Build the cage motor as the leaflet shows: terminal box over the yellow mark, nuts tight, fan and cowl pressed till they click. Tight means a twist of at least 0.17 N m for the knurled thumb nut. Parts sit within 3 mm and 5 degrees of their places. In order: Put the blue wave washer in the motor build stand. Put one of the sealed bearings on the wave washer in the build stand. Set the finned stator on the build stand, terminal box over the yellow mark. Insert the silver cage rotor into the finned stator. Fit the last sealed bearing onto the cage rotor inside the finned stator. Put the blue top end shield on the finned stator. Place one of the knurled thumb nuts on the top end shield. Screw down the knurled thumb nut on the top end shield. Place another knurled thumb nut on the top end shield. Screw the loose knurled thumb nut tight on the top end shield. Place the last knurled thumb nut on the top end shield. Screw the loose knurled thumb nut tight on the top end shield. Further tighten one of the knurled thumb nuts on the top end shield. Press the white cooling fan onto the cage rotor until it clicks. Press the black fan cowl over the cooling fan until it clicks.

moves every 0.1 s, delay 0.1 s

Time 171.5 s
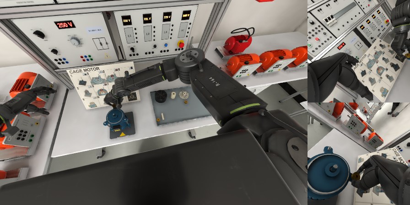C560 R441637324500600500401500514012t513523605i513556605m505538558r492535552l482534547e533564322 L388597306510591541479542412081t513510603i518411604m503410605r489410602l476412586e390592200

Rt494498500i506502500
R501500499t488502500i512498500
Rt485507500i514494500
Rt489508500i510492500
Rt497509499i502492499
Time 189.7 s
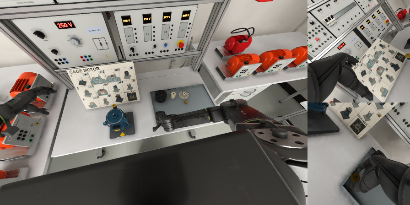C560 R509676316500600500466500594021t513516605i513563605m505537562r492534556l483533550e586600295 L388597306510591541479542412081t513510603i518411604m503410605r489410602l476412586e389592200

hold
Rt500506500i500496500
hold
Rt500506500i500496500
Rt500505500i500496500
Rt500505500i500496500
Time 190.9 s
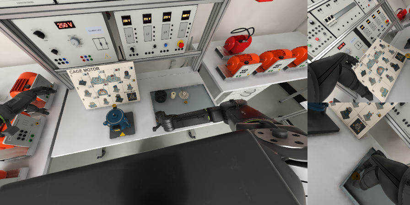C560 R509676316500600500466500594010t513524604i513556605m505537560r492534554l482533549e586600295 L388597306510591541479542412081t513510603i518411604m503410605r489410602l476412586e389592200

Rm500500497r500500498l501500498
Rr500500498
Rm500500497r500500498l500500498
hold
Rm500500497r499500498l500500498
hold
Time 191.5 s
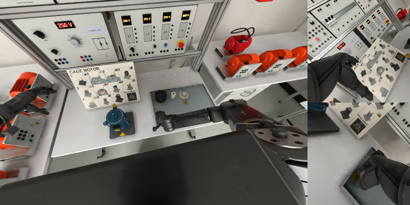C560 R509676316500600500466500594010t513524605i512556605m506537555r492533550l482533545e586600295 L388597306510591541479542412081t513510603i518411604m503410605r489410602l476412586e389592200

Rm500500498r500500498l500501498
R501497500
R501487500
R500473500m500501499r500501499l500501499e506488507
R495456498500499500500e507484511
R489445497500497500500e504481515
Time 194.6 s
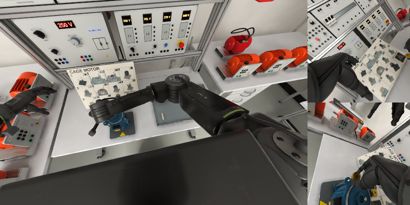C560 R432629298500600500412500548010t512525605i512556605m506538553r491535547l482535543e525582313 L388597306510591541479542412081t513510603i518411604m503410605r489410602l476412586e390592200

R502500499
R502502498
R502504497
R503506497
R503506497
R502506498e501509496
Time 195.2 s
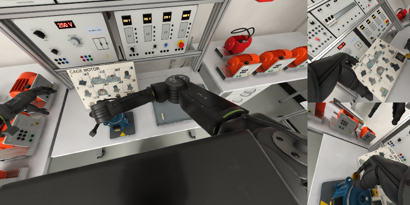C560 R432631298500600499412500548010t512525605i512556605m506538553r491535547l482535543e525584312 L388597306510591541479542412081t513510603i518411604m503410605r489410602l476412586e390592200

R501506499e501512494
R501506499e502514493
R501507499e502512493
R501506499
R501507499
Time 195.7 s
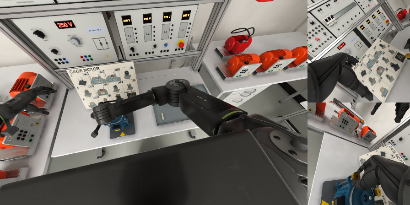C560 R432633297500600499412500548010t512525605i512556605m506538553r491535547l482535543e526588310 L388597306510591541479542412081t513510603i518411604m503410605r489410602l476412586e390592200

R501506499
R501507499
R501507499
hold
R501499499
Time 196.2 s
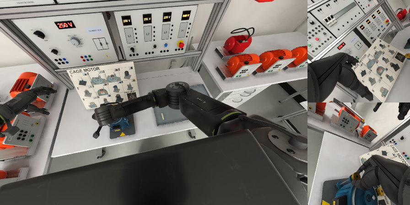C560 R432636297500600500412500548010t512524605i512556605m506538553r491535547l482535543e526589309 L388597306510591541479542412081t513510603i518411604m503410605r489410602l476412586e390592200

hold
hold
hold
hold
hold
Rt501510498i502490498
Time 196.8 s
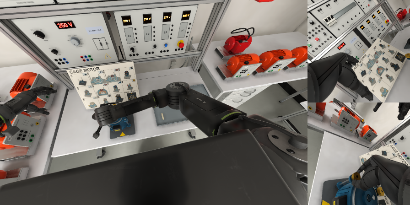C560 R432636297500600500412500548010t512524605i513556605m506538553r491535547l482535543e526589309 L388597306510591541479542412081t513510603i518411604m503410605r489410602l476412586e390592200

Rt500501499i500499499m500500501r500500501l500500501
Rt500495500i500505500m500500502r500499502
Rt497496500i502504500m500500503l500499502
Rt492498500i508502500r500500502
Rt487503500i512497500m500500502r500500502l501499502
Rt487507500i512494500
Rt493508500i507493500m500500501
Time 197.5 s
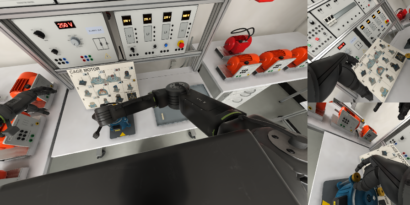C560 R432636297500600500412500548012t500522605i524557605m506538556r491534550l482534546e526589309 L388597306510591541479542412081t513510603i518411604m503410605r489410602l476412586e390592200

Rt501510500i500491499m500500501r500500501l500500501
Rt507511500i495489498
Rt509511499i494490497m500500501
Rt509506500i495494498
Rt510506500r500500501
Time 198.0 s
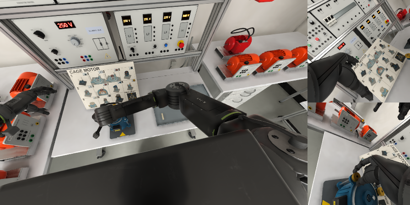C560 R432636297500600500412500548002t500529605i524550605m506538557r491534551l482534546e526589309 L388597306510591541479542412081t513510603i518411604m503410605r489410602l476412586e390592200

Rt510505499i495494497
Rt510506498i495494497
Rt511507498i495493497m500500501
Rt511508497i495493497
Rt510510497i495492497
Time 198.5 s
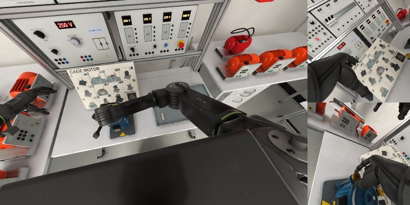C560 R432636297500600500412500548008t506525605i518554605m506538558r491534552l482534547e526589309 L388597306510591541479542412081t513510603i518411604m503410605r489410602l476412586e390592200

Rt509510497
Rt508511497i498491498
Rt503499500i498502500
Rt503496500i499505500
Rt501496500l501500501
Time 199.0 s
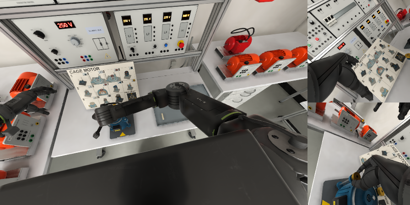C560 R432636297500600500412500548013t512522605i512557605m506538558r491534552l482534547e526589309 L388597306510591541479542412081t513510603i518411604m503410605r489410602l476412586e390592200

Rt495498500i505502500
Rt488502500i511498500
Rt485506500i514494500
Rt489508499i510493500
Rt497509499i503492499
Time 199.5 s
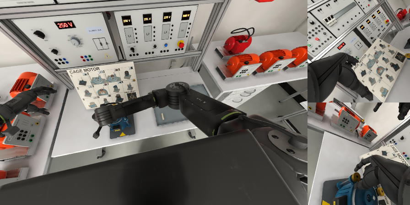C560 R432636297500600500412500548010t498524605i526555605m506538558r491534552l482533547e526589309 L388597306510591541479542412081t513510603i518411604m503410605r489410602l476412586e390592200

Rt505510499i497490498
Rt509511499i494489497
Rt509506500i495493498
hold
Rt508504500i495495498
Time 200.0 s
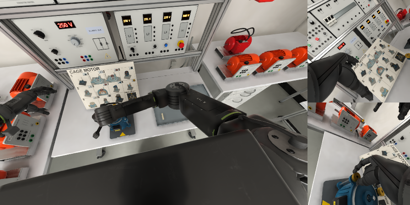C560 R432636297500600500412500548000t501531605i524550605m506538558r491534552l482533547e526589309 L388597306510591541479542412081t513510603i518411604m503410605r489410602l476412586e390592200

Rt509504499i495495498
Rt510504498i494495497
Rt510506497i494494497
Rt510507497i494493497
Rt509508497
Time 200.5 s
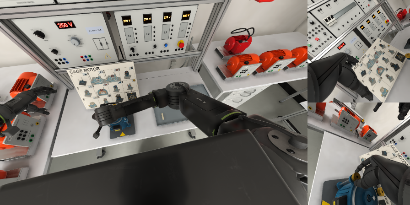C560 R432636297500600500412500548008t508526605i516555605m506538558r491534552l482533547e526589309 L388597306510591541479542412081t513510603i518411604m503410605r489410602l476412586e390592200

Ri498491498
Rt503499500i498501500
Rt502496500i499504500
Rt501495500i499505500
Rt497497500i502503500
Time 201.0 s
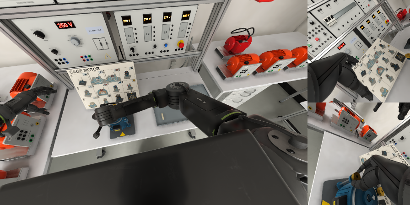C560 R432636297500600500412500548014t513521605i512559605m506538558r491534552l482533547e526589309 L388597306510591541479542412081t513510603i518411604m503410605r489410602l476412586e390592200

Rt490500500i508500500
Rt485504500i513496500
Rt487507500i513493500
Rt494508500i507492500
Rt502510500i499491499
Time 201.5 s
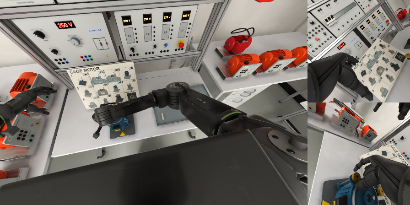C560 R432636297500600500412500548008t497525605i527554605m506538558r491534552l482533547e526589309 L388597306510591541479542412081t513510603i518411604m503410605r489410602l476412586e390592200

Rt508512499i494489497
Rt510508500
Ri495494498
Rt509506500
Rt510506499i495494498
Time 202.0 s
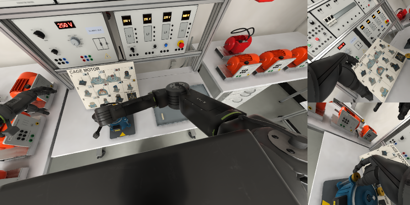C560 R432636297500600500412500548003t501528605i523551605m506538558r491534552l482533547e526589309 L388597306510591541479542412081t513510603i518411604m503410605r489410602l476412586e390592200

Rt510507498i494494497
Rt511507497i494494497
Rt511508497i494493497
Rt510510497i495492497
Rt509511497
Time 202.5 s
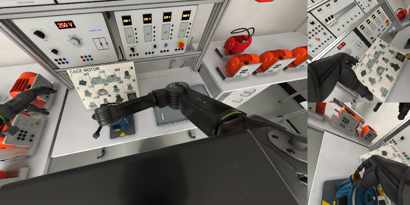C560 R432636297500600500412500548010t509524605i514555605m506538558r491534552l482533547e526589309 L388597306510591541479542412081t513510603i518411604m503410605r489410602l476412586e390592200

Rt504500500i498501500
Rt502498499i499503500
Rt502496499i500505500
Rt499497500
R501500500t493499500i506501500
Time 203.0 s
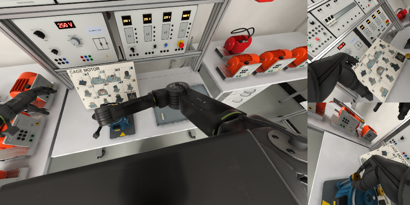C560 R432636297500600500412500548016t513521604i512560605m506538558r491534552l482533547e526589309 L388597306510591541479542412081t513510603i518411604m503410605r489410602l476412586e390592200

Rt487503500i511497500
Rt486507500i514493500
Rt490508500i509493500
Rt499509500i502492499
Rt506511499i496490498
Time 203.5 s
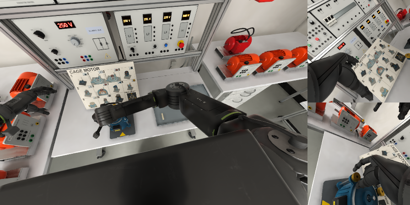C560 R432636297500600500412500548005t497527605i526553605m506538558r491534552l482533547e526589309 L388597306510591541479542412081t513510603i518411604m503410605r489410602l476412586e390592200

Rt509511499i494489497
Rt509506500i495493498
Rt509505500
Rt509505499i495494497
Rt510506498i494494497
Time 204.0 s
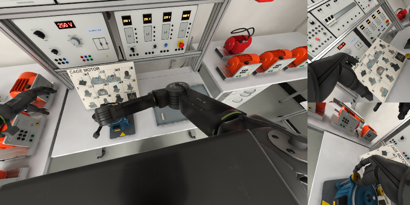C560 R432636297500600500412500548004t501528605i523551605m506538558r491534552l482533547e526589309 L388597306510591541479542412081t513510603i518411604m503410605r489410602l476412586e390592200

Rt511507498i494494497
Rt511508498i494493498
Rt511509497i495492497
Rt510510497
Rt509511497i499491497
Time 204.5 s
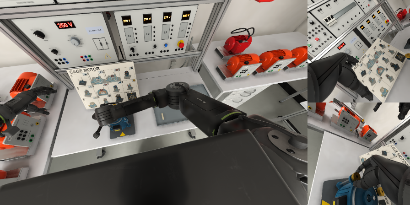C560 R432636297500600500412500548010t509524605i514555605m506538558r491534552l482533547e526589309 L388597306510591541479542412081t513510603i518411604m503410605r489410602l476412586e390592200

Rt504499500i499502500
Rt503496500i499505500
Rt501496500i499505500
Rt496497500i503503500
Rt489501500i509499500
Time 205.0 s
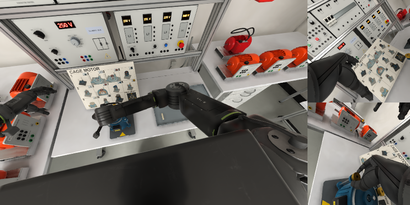C560 R432636297500600500412500548016t512520605i513560605m506538558r491534552l482533547e526589309 L388597306510591541479542412081t513510603i518411604m503410605r489410602l476412586e390592200

Rt485505500i513495500
Rt487507499i512493500
Rt495509499i505492499
Rt504511499i498490498
Rt509511499i494489497
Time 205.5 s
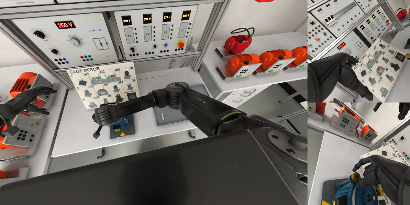C560 R432636297500600500412500548003t498529605i526551604m506538558r491534552l482533547e526589309 L388597306510591541479542412081t513510603i518411604m503410605r489410602l476412586e390592200

Rt510507500i495492498
Ri495494498
Rt509505500
Rt510506499i495494498
Rt511507498i495494497
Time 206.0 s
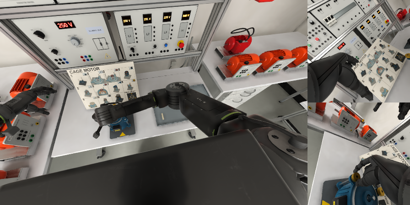C560 R432636297500600500412500548004t502528605i522551605m506538558r491534552l482533547e526589309 L388597306510591541479542412081t513510603i518411604m503410605r489410602l476412586e390592200

Rt511507497i494494497
Rt511508497i494493497
Rt511510497i495492497
Ri497491498
Rt505500500i498501501
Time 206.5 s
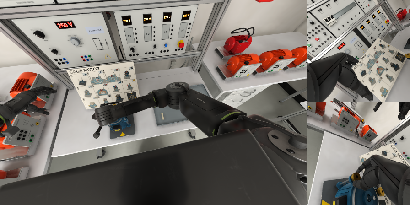C560 R432636298500600500412500548010t510524605i513555605m506538558r491534552l482533547e526589309 L388597306510591541479542412081t513510603i518411604m503410605r489410602l476412586e390592200

Rt503498500i499504501
Rt502496500i499505500
Rt498497499i501504499
Rt492499499i507501499
Rt486504500i512496500
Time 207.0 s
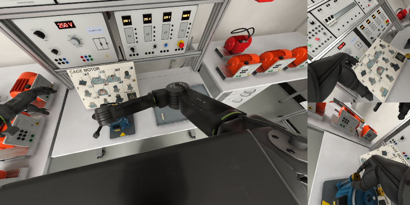C560 R432636297500600500412500548016t510520604i514560605m506538558r491534552l482533547e526589309 L388597306510591541480542412081t513510603i518411604m503410605r489410602l476412586e390592200

Rt486507500i514493500
Rt492508500i508492500
Rt501510500i501491499
Rt507511500i494490498
Rt509511499i494490497
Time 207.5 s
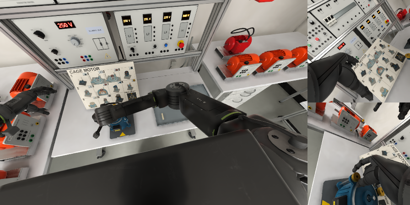C560 R432636297500600500412500548002t499529605i525550605m506538558r491534552l482533547e526589309 L388597306510591541479542412081t513510603i518411604m503410605r489410602l476412586e390592200

Rt509506500i495494498
Rt510506500
Rt510506499i495494498
Rt510506498i494494497
Rt511507498i494494497
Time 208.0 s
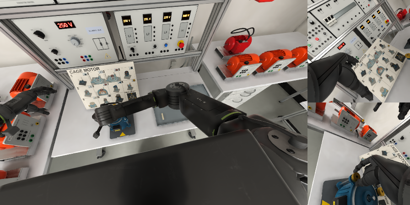C560 R432636297500600500412500548005t502527605i521552605m506538558r491534552l482533547e526589309 L388597306510591541479542412081t513510603i518411604m503410605r489410602l476412586e390592200

Rt511508497i494493497
Rt510510497i495492497
Rt509511497
hold
Rt503499499i499503500
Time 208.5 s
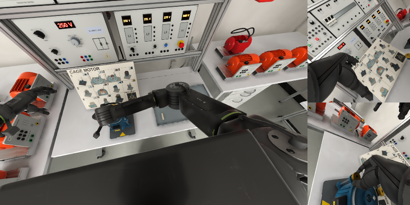C560 R432636297500600500412500548010t511524605i513555605m506538558r491534552l482533547e526589309 L388597306510591541479542412081t513510603i518411604m503410605r489410602l476412586e390592200

Rt502496499i499505500
Rt501496499
Rt495498500i505503500
Rt488502500i511498500
Rt485506500i514494500
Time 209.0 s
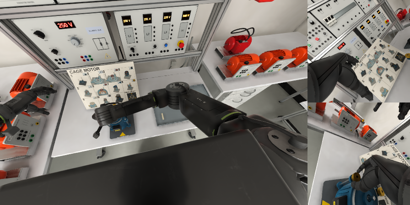C560 R432636297500600500412500548016t508520605i517560605m506538558r491534552l482533547e526589309 L388597306510591541479542412081t513510603i518411604m503410605r489410602l476412586e390592200

Rt489508500i510492500
Rt497509500i503492499
Rt505510500i497491498
Rt509511499i494490497
Rt510506500i495493498
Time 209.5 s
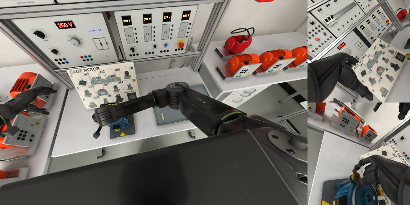C560 R432636297500600500412500548001t499530605i525550604m506538558r491534552l482533547e526589309 L388597306510591541479542412081t513510603i518411604m503410605r489410602l476412586e390592200

hold
Rt509505499i495494498
Rt510506499i495494498
Rt511507498i494494497
Rt511508497i494493497
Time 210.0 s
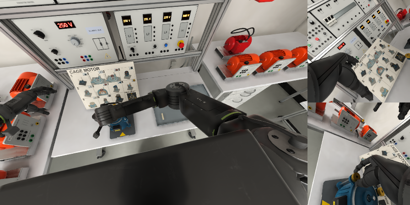C560 R432636297500600500412500548006t503526605i520552605m506538558r491534552l482533547e526589309 L388597306510591541479542412081t513510603i518411604m503410605r489410602l476412586e390592200

Rt511509497i494493497
Rt510510497
Rt509511497i498491498
Rt504500500i498502501
Rt503497499i499504500
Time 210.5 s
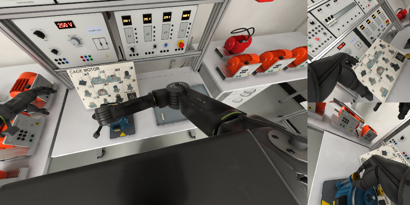C560 R432636297500600500412500548011t511524605i513556605m506538558r491534552l482533547e526589309 L388597306510591541479542412081t513510603i518411604m503410605r489410602l476412586e390592200

Rt502496500i499505500
Rt498497500i503503500
Rt490500500i508500500
Rt486504500i513496500
Rt486507499i512493499
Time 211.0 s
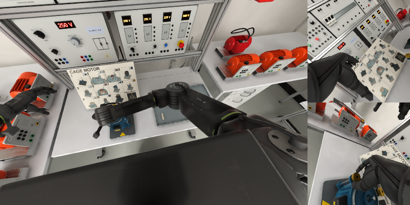C560 R432636297500600500412500548015t504521605i520559605m506538558r491534552l482533547e526589309 L388597306510591541479542412081t513510603i518411604m503410605r489410602l476412586e390592200

Rt493508499i506493499
Rt502510500i499491499
Rt508511500i494489498
Rt510508500
Rt509506500
